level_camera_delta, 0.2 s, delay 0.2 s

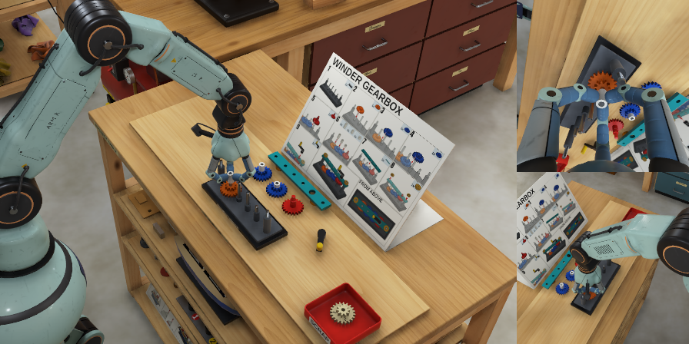R -46 1146 1174, -1 100 0, 83 1 56, 11, tips 0 -15 132, 11 6 132, -12 7 132. Base. Camera 1222, 1 69 72, 100 -2 0

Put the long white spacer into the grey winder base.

R499512500500500500489t500502499i497499498m502498498 B500500500
